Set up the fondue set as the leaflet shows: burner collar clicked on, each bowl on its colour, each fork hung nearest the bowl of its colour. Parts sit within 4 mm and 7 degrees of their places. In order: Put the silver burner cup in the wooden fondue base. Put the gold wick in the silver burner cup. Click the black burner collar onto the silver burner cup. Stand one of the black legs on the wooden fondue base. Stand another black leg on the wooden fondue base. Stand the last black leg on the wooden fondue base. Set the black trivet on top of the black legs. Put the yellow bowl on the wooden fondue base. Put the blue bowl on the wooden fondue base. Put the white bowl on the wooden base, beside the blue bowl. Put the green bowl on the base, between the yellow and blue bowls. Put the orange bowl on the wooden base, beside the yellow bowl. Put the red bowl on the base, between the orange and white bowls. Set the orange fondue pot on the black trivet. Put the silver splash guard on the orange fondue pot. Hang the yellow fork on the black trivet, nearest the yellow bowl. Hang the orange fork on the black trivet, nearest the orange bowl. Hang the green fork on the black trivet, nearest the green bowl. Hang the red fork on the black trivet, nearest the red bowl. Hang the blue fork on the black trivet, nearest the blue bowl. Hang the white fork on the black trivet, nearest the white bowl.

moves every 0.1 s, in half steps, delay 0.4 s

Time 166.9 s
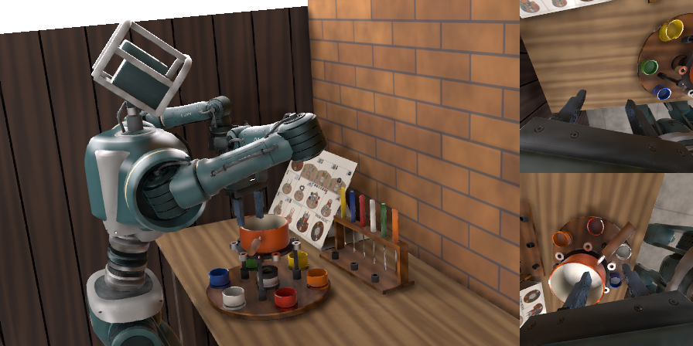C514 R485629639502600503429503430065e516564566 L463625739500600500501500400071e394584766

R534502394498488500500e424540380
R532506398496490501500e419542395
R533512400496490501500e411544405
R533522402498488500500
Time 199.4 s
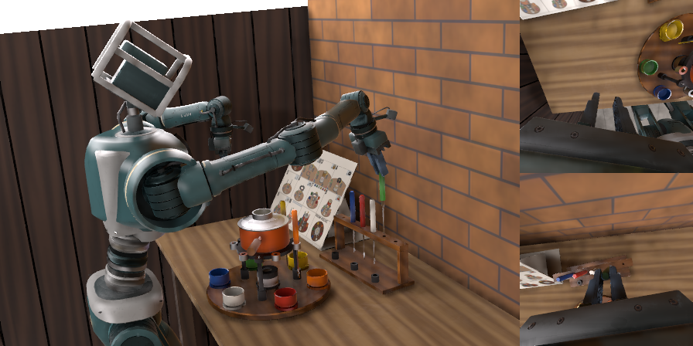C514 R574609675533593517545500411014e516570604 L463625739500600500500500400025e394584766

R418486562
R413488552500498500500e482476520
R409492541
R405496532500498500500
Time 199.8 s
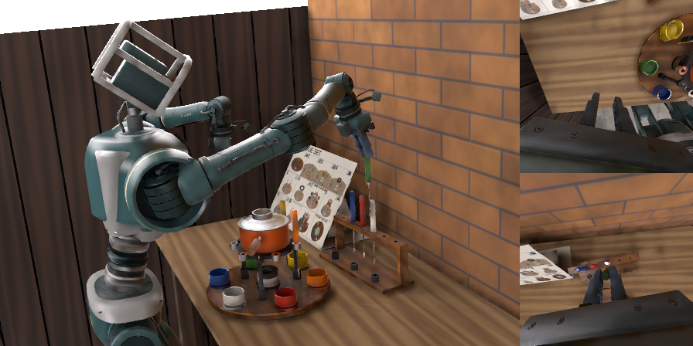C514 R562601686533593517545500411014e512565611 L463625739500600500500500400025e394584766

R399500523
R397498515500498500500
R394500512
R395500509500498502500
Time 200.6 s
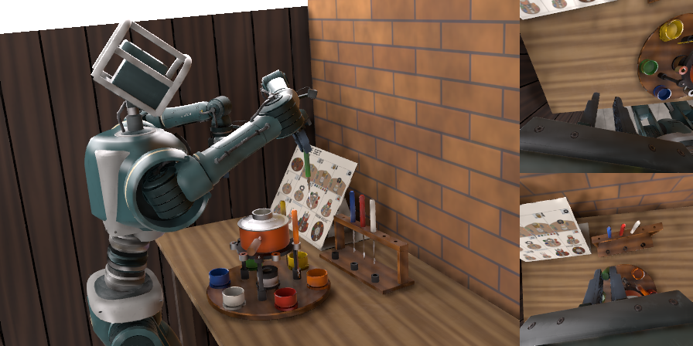C514 R519599699533593518548500412014e506556615 L463625739500600500500500400025e394584766

R407500459500498500500
R412502454
R425510457
R445520467498498502500e495490495
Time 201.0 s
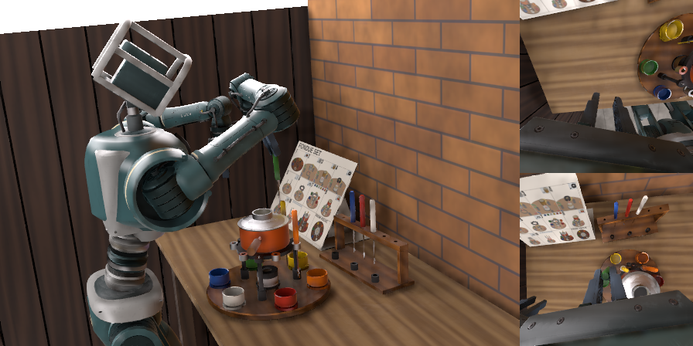C514 R495599694534592519549500413014e504552614 L463625739500600500500500400025e394584766

R469526482
R490524494
R500516500
R502508502
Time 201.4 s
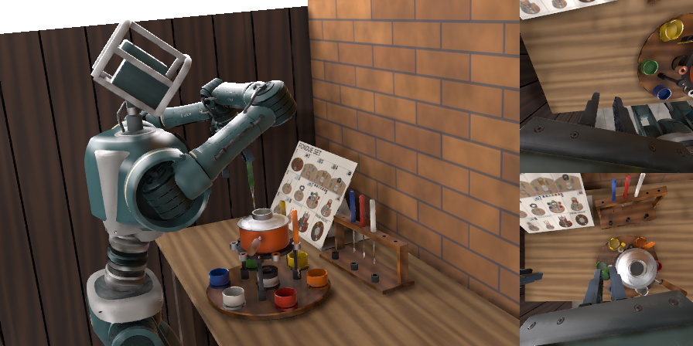C514 R481601686533592519550500414014e503549613 L463625739500600500500500400025e394584766

hold
hold
R500500500
hold
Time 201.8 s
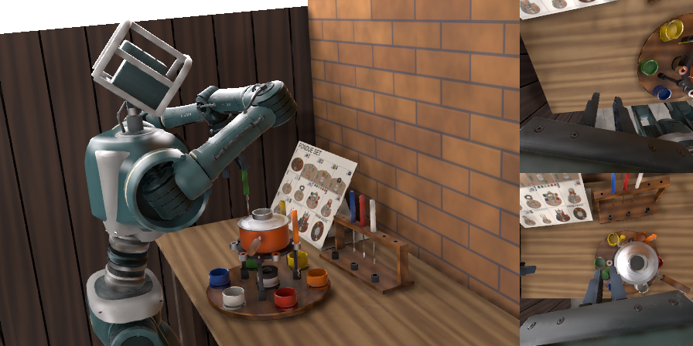C514 R480605686532593519551500414014e503550613 L463625739500600500500500400025e394584766

hold
R512508506502500502500
R521514510
R518520508
R510524506502500502500
R502536502
R500552500
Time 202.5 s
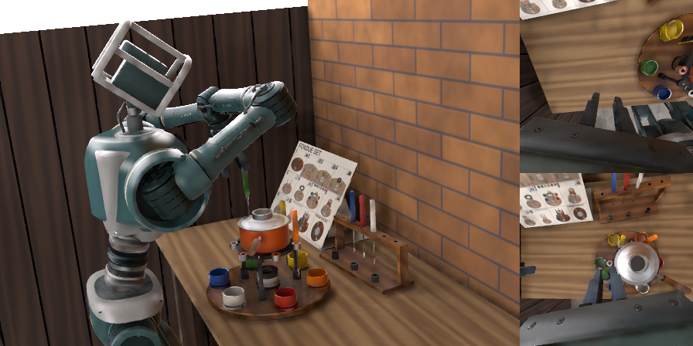C514 R482606687532593520551501414014e504551613 L463625739500600500500500400025e394584766

R500570500
R500582500
R500582498
R500574498
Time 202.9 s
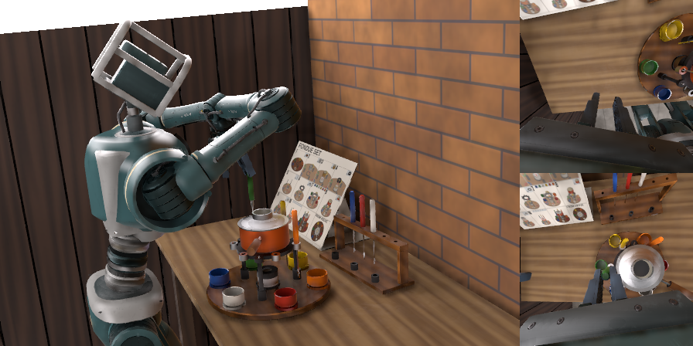C514 R484613687531593521550502414014e506555613 L463625739500600500500500400025e394584766

R498550500
R498528500
hold
hold
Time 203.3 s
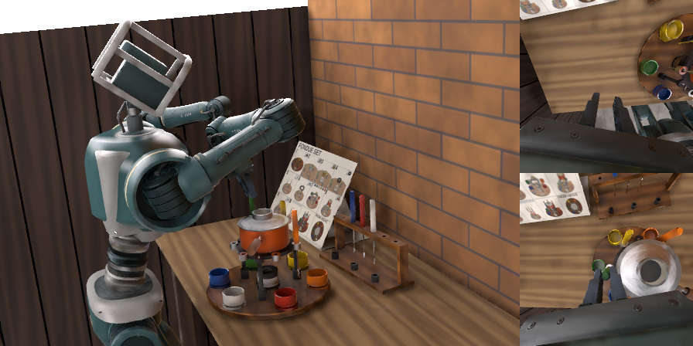C514 R484630688531593521550502414014e508563616 L463625739500600500500500400025e394584766

hold
R502500500500500500512
hold
R500500500
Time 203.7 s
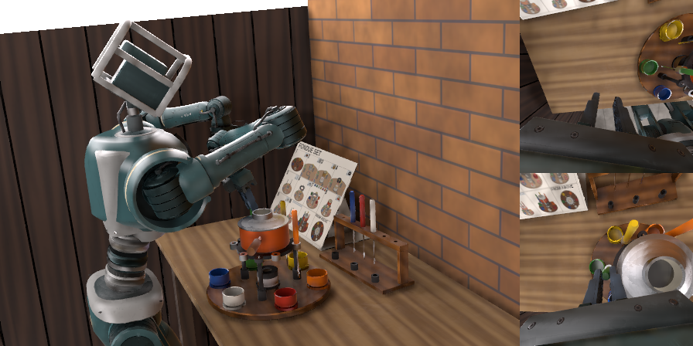C514 R483635688531593521550502414014e508565617 L463625739500600500500500400025e394584766

hold
hold
hold
R500482500 L521500491500496498505
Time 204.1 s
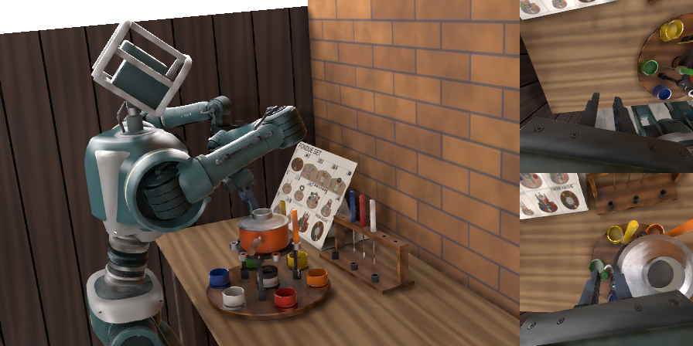C514 R484635688531593521550502414026e508565617 L463625739500600500500500400025e394584766

R502464498 L543500480501494496500
R505450487498500502500 L569500468503490493500
R510448471497500503500 L587498460502488491500e586480499
R522466442497500505500 L596498454502488489500e591478494
R531486417495500507500 L598498453503486487500
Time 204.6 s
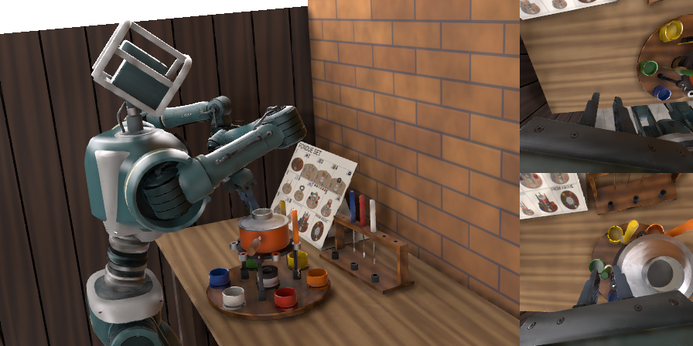C514 R483632688531593521551502414026e508563616 L466625738501600500502500400030e399584767

R534498404494500510500 L598500453503486487500
R533502400494500510500 L596498454503486487500
R532502398492500510500 L597498456501486487500
R535502400492502508500e508508390 L599498455502488489500
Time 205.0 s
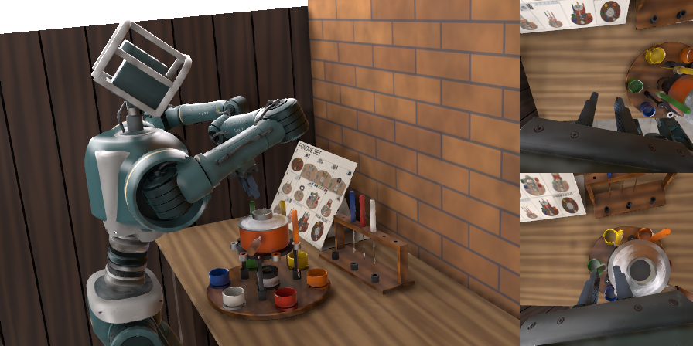C514 R487624678529594519551502414026e512559603 L484624729508600502510501401030e419580765

R535502402494502508500e499510387 L599498455504488489500
R535502400494500510500e491518385 L597498456503486487500
R534502398492500510500 L597498456503486487500
R535502400492500510500 L597498456503486487500
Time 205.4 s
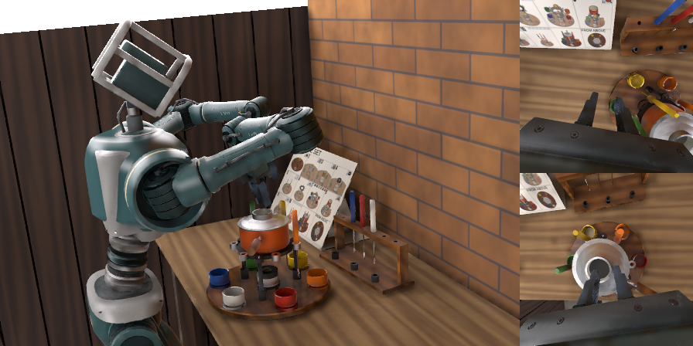C514 R494624657522596515551502414026e516562580 L505624719516599505521502402030e438578759

R535500400494500510500 L597498456503486487500
R535500402494500510500 L597498456503488487500
R535500400494500508500 L597498456503488487500
R533500402492500508500e446526414 L595500458501486487500
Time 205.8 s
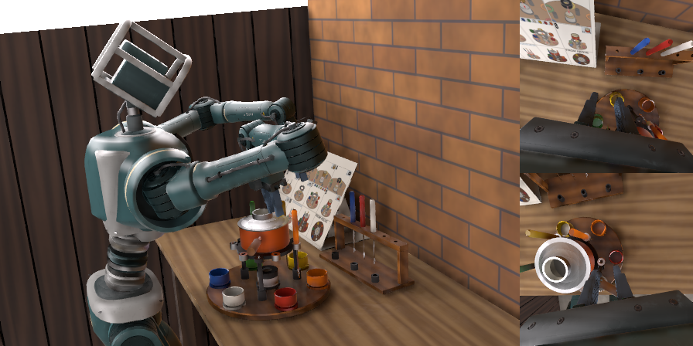C514 R502624635516598511550501414026e513567554 L526624710523597510531502405030e455577747

R535500400492500508500e442526425 L583508467502488489500
R535500402494500508500e440526434 L565518479502492491500
R535500402494500510500 L539522493
R534500406494500510500 L519522502
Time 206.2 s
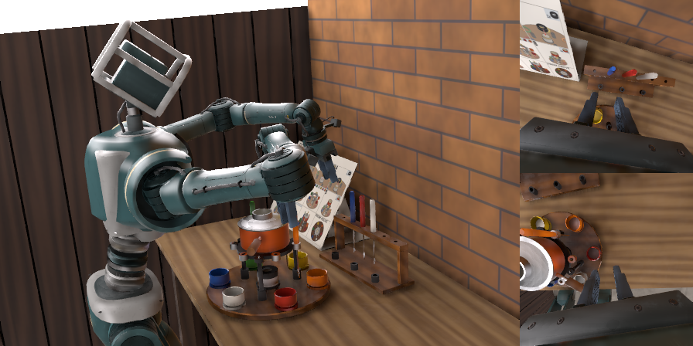C514 R509624614509599507550501414026e502574533 L547623700530594514540501408030e469577731

R528500424493500506500 L508514506
R520500444495500503500 L503508503
R510500471 L500502502
hold
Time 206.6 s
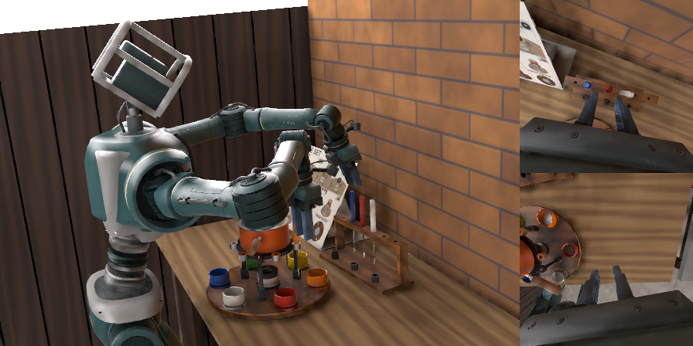C514 R517624592502600503551501414026e489580520 L559627695533593516545500411030e474580722

hold
hold
hold
L502508498
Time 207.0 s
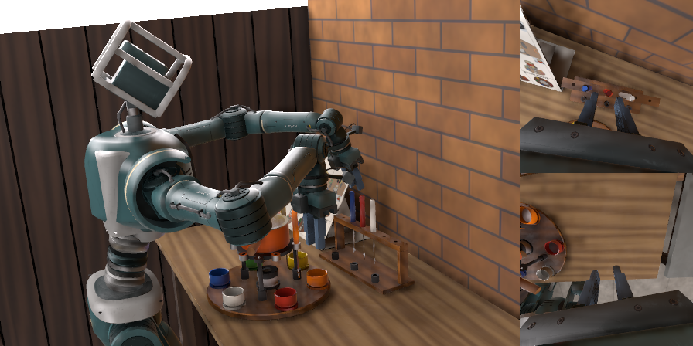C514 R520625582500600500551500414026e485582517 L560629696533593516545500411030e474580722

L505518495502500500500
L509532496
L512540499
L513540501
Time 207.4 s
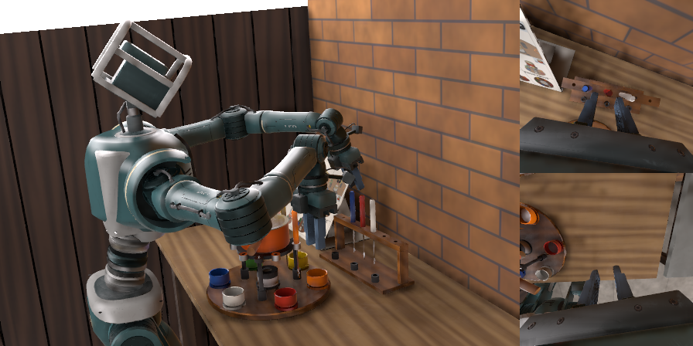C514 R520625582500600500551500414026e486582517 L560629696533593516545499411030e475580722

L511534504
L509522504
L505512503500500500469
hold
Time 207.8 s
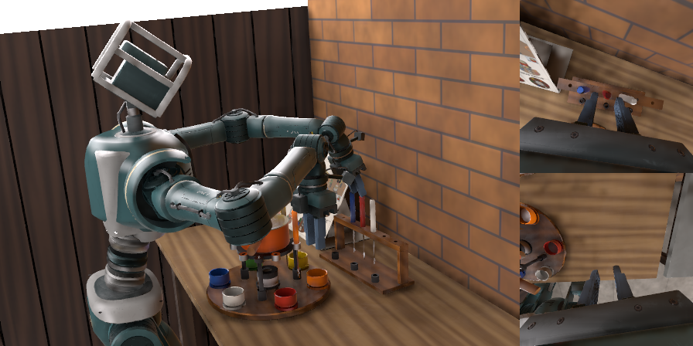C514 R520625582500600500551500414026e486582517 L562636695533593517545500411030e476584719

L500502500
hold
hold
hold
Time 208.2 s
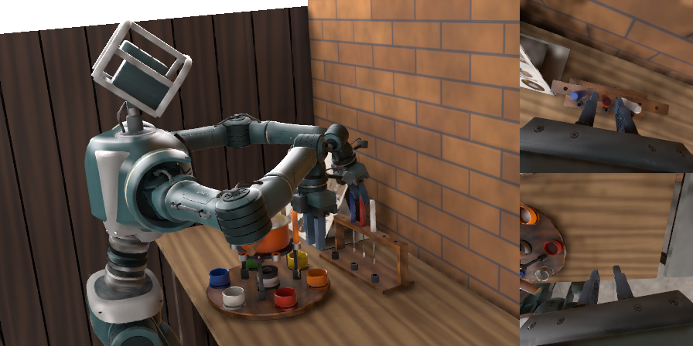C514 R520625582500600500551500414026e486582517 L563640696533593517545500411020e476586718

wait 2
L500484500
L500464500
L500438500
L502420500
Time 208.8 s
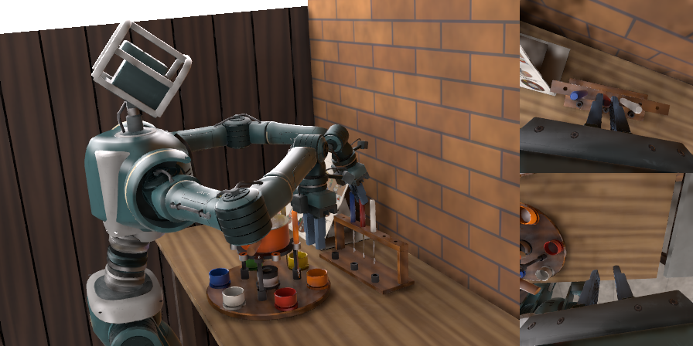C514 R520625582500600500551500414026e486582517 L563640696533593517545500411013e476586718

L500412500
L500412500
L500414498
L494420491
